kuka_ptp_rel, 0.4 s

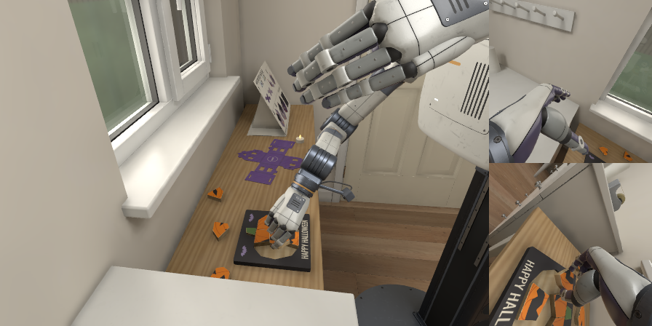R joints 21 29 -55 112 11 -61 -3, 481 -53 785, 36 -20 -91, 53 85 3, 24, tips 15 19 124, 14 71 125, 7 43 70, -10 40 62, -21 39 56. L joints 74 58 -30 136 67 -90 106, 473 171 1268, 38 -66 -65, -89 -44 -8, 96, tips 15 12 123, 21 -106 124, 4 -106 125, -13 -107 122, -28 -104 102. Torso joints 709. Base. Camera 627 504 1355, -11 -85 -51, -99 15 -5

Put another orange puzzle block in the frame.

R: PTP_REL {A1 -12.42, A2 -3.47, A3 5.70, A4 6.27, A5 -21.99, A6 -16.69, A7 19.93}
R: GRIP(9.2)
